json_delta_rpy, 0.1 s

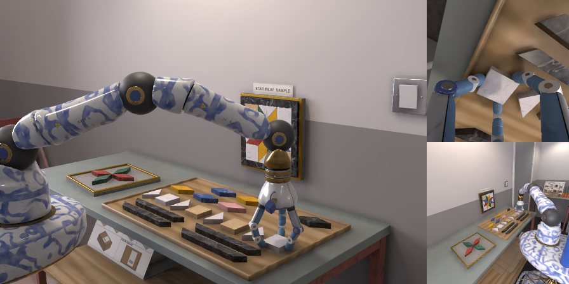R 476 -464 23, 0 0 -100, 3 100 0, 56, tips 0 -33 146, 33 18 146, -33 18 146. Base. Camera -325 -1110 491, 67 71 -22, 73 -69 -2

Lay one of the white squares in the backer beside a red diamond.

{"arm": {"position": {"x": 0.0, "y": 0.0, "z": 3.3}, "grip": 0.29}}
